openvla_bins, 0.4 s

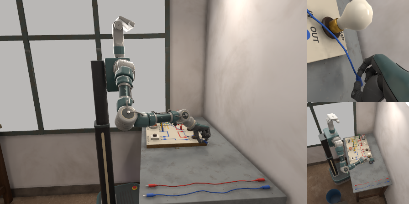R 305 241 1032, 36 92 -15, 80 -22 56, 0, tips 18 35 105, 20 57 108, 7 44 64, -10 41 57, -21 41 52. Base. Camera 1323, -2 -98 -22

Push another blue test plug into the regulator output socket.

78 84 157 213 146 159 2 129 135 124 129 122 123 128 128 128 127 128 127 128 128 128 128 128 128
